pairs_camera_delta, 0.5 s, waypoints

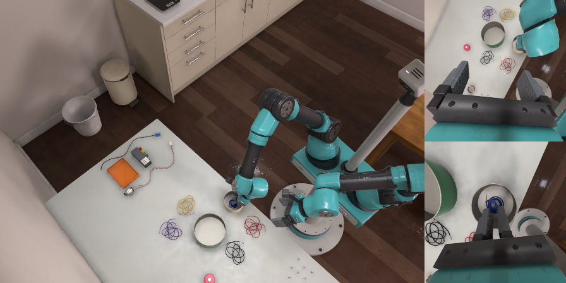R 120 271 1515, -39 38 84, 30 -81 50, 13. L 259 269 1193, -67 30 68, 41 -61 68, 94. Camera 1525, 0 -51 -86

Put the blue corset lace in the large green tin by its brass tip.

R: position x=-14 y=+12 z=+16 rotation rx=-7.4 ry=+22.8 rz=+3.3 grip=-13 | L: position x=+0 y=+0 z=+0
